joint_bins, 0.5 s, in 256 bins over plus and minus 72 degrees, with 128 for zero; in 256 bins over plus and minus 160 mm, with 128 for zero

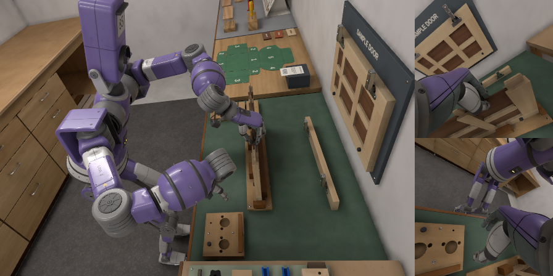R joints 115 65 -88 101 117 -90 -115, 433 -264 138, 23 5 -97, -82 55 -16, 61, tips 14 9 124, 24 85 125, 6 84 125, -10 40 66. L joints 129 1 -93 81 60 -85 86, 575 -121 234, 5 0 -100, -100 -7 -5, 1, tips 15 -36 124, 23 -52 126, 7 -53 125, -10 -44 56. Torso joints 389. Base. Camera 592 -816 908, -18 72 -67, 98 7 -19

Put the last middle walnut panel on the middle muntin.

128 128 128 128 128 128 128 190 129 111 127 122 144 126 128 95 90 128 128 128 128 128 128 128 128 128 128 0 128 128 128 128 128 128 128 128 128 128 128 128 128 128 128 128
